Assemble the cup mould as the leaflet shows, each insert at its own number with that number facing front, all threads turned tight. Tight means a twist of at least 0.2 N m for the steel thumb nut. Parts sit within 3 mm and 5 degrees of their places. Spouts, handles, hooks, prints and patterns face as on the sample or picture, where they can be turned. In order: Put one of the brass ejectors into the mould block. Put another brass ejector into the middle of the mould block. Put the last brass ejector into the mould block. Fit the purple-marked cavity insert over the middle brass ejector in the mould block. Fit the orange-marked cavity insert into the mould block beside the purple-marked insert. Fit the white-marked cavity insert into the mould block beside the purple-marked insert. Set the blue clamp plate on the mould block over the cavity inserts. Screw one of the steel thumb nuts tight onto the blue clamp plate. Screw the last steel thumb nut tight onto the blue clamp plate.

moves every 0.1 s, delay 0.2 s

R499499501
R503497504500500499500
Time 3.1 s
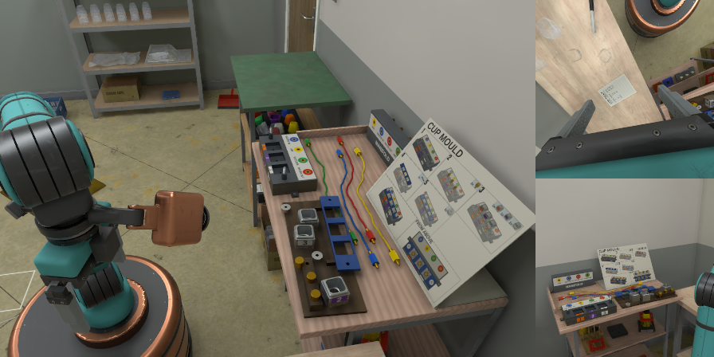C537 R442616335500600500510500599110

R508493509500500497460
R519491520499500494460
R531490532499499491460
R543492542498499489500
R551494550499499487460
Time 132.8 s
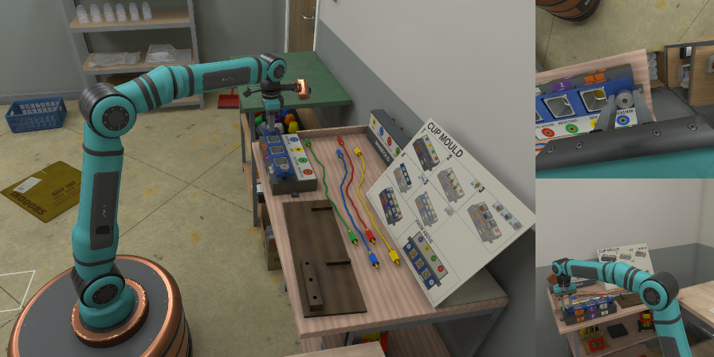C537 R505678560500600500492500600029

R500498498500579500500
R500498498500579500500
R500498498500580500500
R499498498500580500500
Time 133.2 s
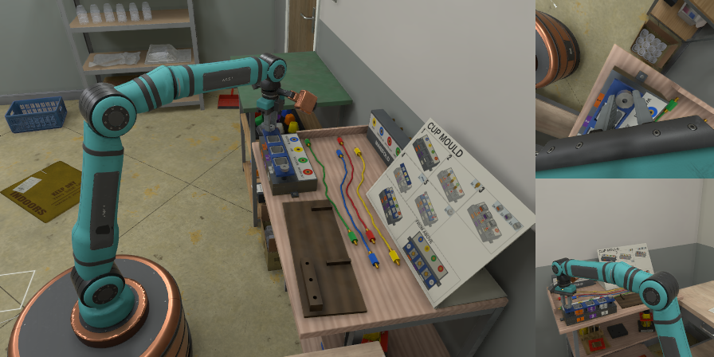C537 R505678560500600500567500574029

R499498498500580500500
R499498497499580500500
R499498497499576500500
R499498497500557500500
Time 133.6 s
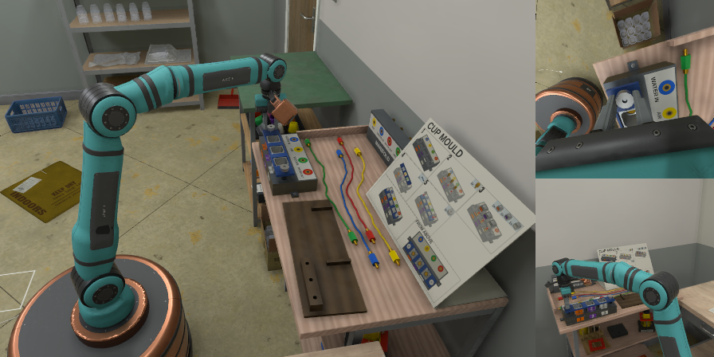C537 R505678560500600501600500502029

hold
hold
hold
R499498497499502500500
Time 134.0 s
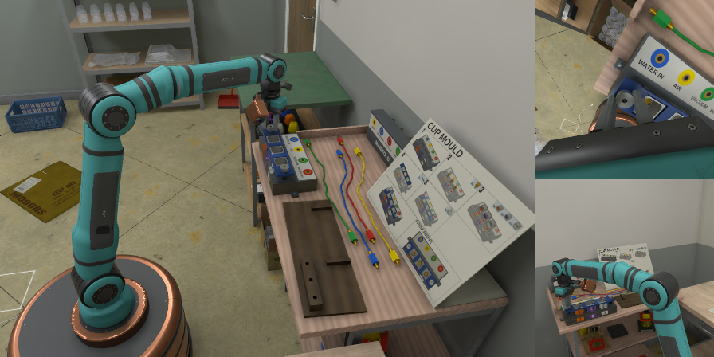C537 R505678560500600501580500440029

hold
hold
hold
R499498499500500500500
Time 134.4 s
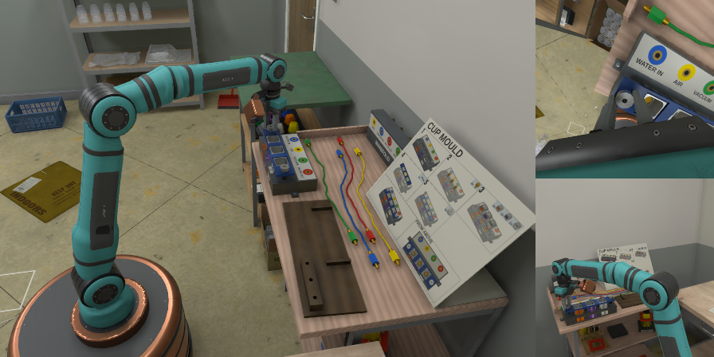C537 R505678560500600501577500436029

hold
hold
hold
R499498499500500500500
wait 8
R499498499500498500510
R499498498500492500509
R499499498500474500500
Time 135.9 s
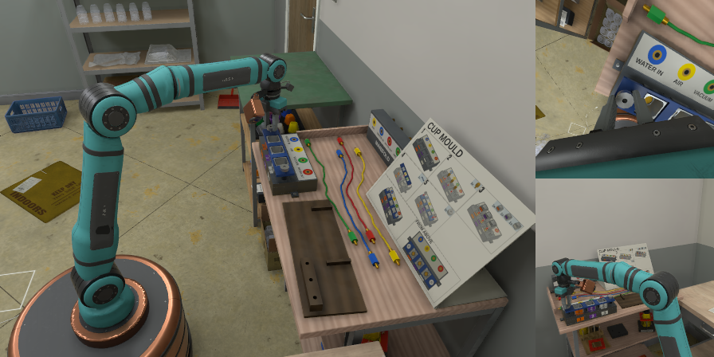C537 R505678560500600500576500435029

R499499498500454500500
R499499499500438500500
R499498499500429500500
R499498499500426500500
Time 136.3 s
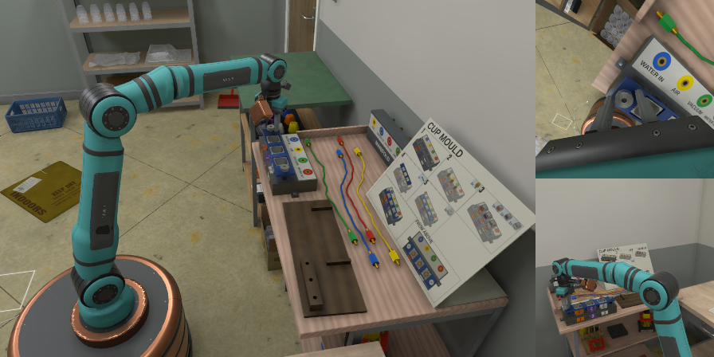C537 R505678560500600500591500458038

R498499499500425499500
R498499499500425499500
R498499499500425499500
R499498499500425499500
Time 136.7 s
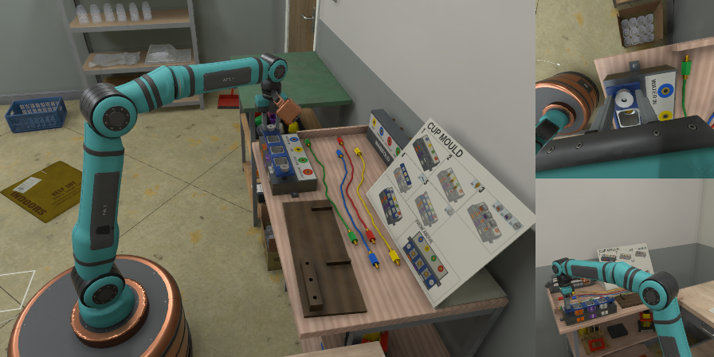C537 R505678560499600500595501531038

R499498499501424500500
R499498499501424500500
R499498499501424500500
R499499499501425500500
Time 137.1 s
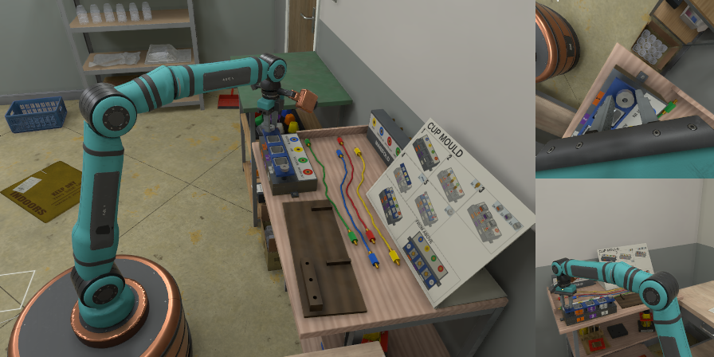C537 R505678560500600500546500589038

R499499499501425500500
R499499499501425500500
R499498499501425500500
R499498499501425500500
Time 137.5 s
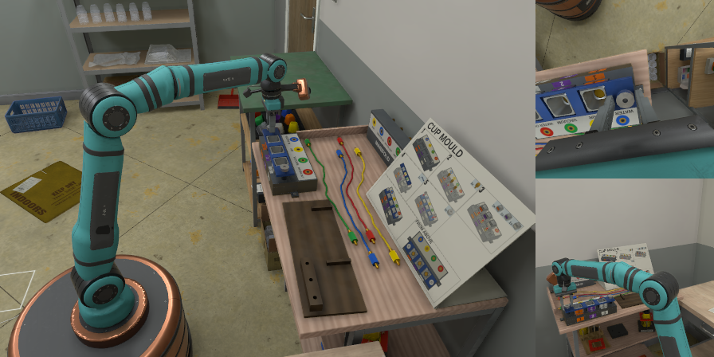C537 R505678560500600500470500595038

R499498499501424500500
R499498499500424500500
R499498499500424500500
R499498499500425500500
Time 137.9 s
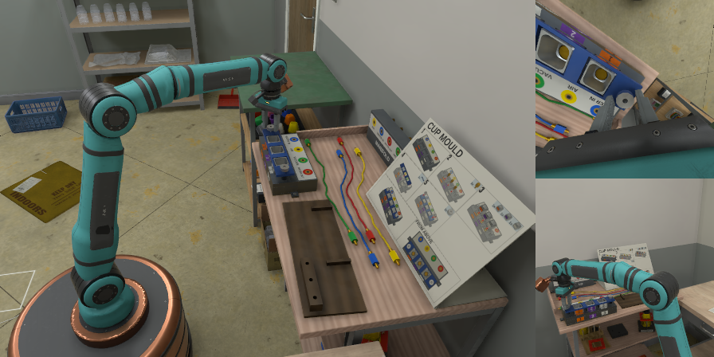C537 R505678560500600500412500547038

R499499499501425500500
R499499499501425500500
R499499499500425500500
R499498500500424500500
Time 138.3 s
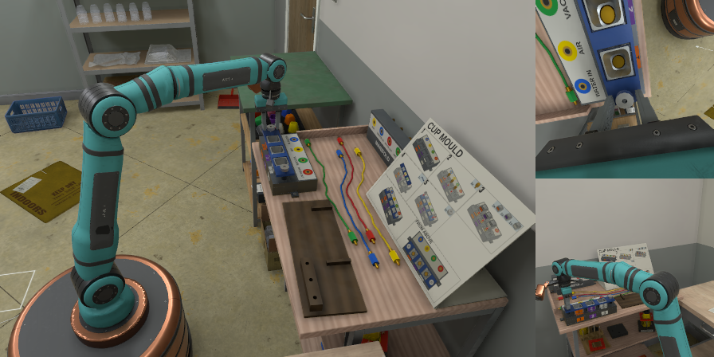C537 R505678560500600500404500472038

R499498500500424500500
R499498500500424500500
R499498499500428500500
R499498499499446500500
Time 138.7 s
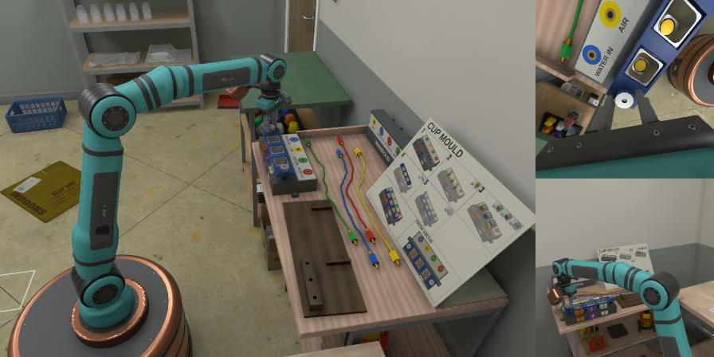C537 R505678560500600501452501413038

R499498499499467500463
R499499499
hold
R499499498500499500500
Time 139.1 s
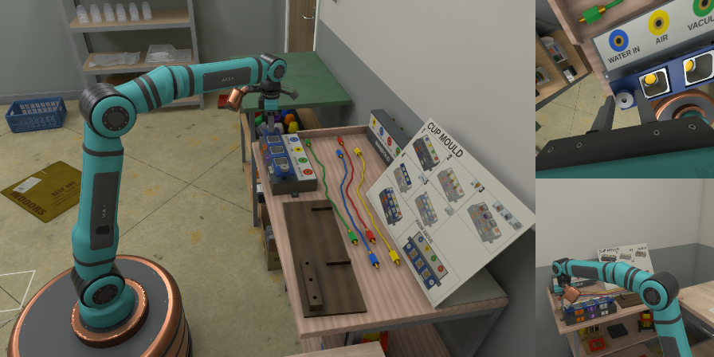C537 R505678560500600500505500400029

hold
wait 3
R499499498500523500500
R499499498500544500500
R499499498500564500500
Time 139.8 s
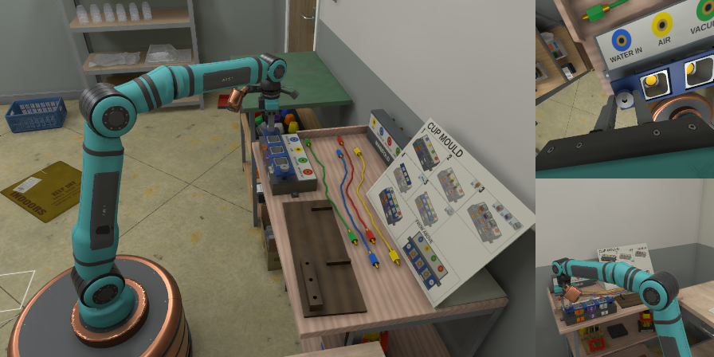C537 R505678560500600500507500400029

R499499498500572500500
R499499498500576500500
R499499498500577500500
R499499498500577500500
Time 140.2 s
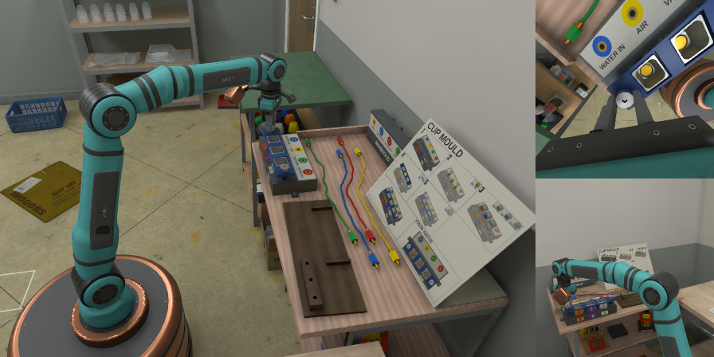C537 R505678560500600500459500409029

R499499498500577500500
R499499498500577500500
R499499498500577500500
R499499498500577500500
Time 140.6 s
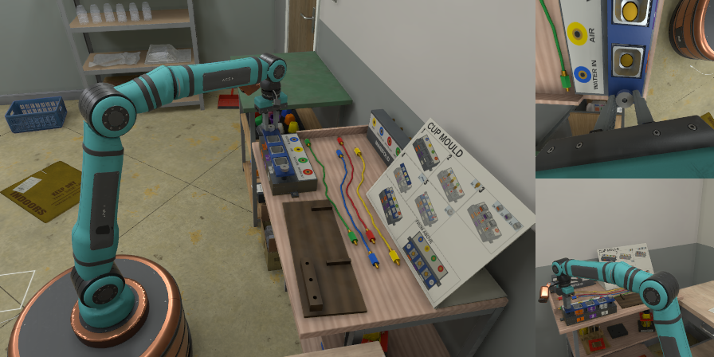C537 R505678560500600500407500464029

R499499498500577500500
R499499498500577500500
R499499498500577500500
R499499498500577500500
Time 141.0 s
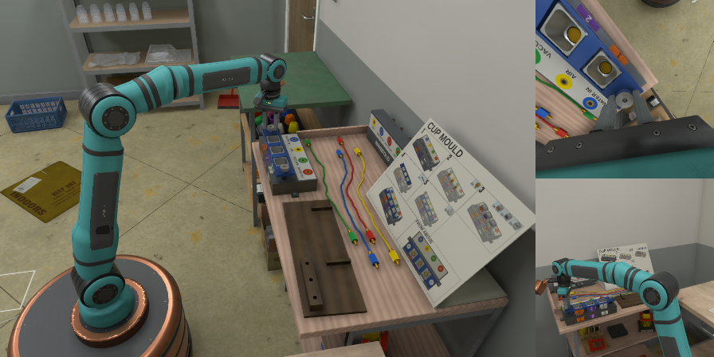C537 R505678560500600500409500540029

R499499498500577500500
R499499498500578500500
R499499498500578500500
R499499498500578500500
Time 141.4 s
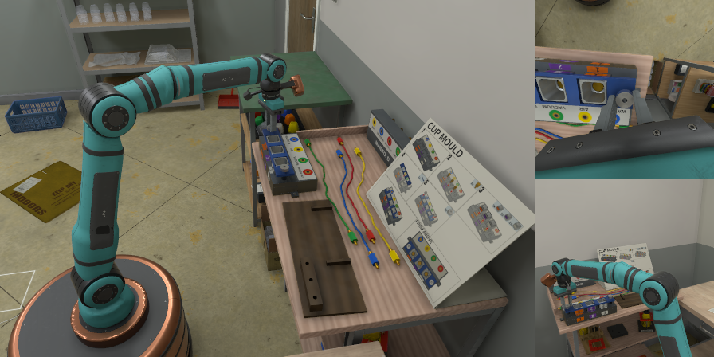C537 R505678560500600500464500593029

R499499498500577500500
R499499498500577500500
R499499498500577500500
R499499498500577500500
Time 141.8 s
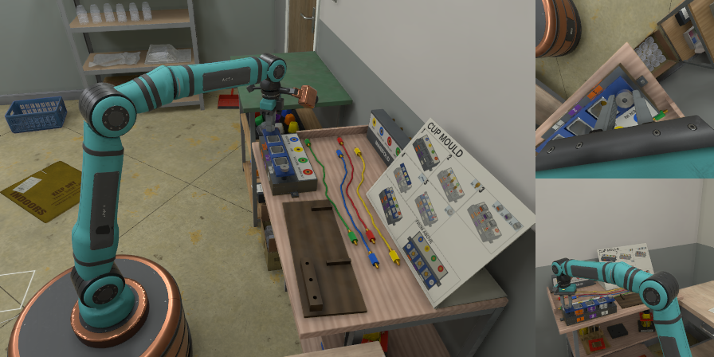C537 R505678560500600500540500591029

R499499498500577500500
R499499498500577500500
R499499498500577500500
R499499498500577500500
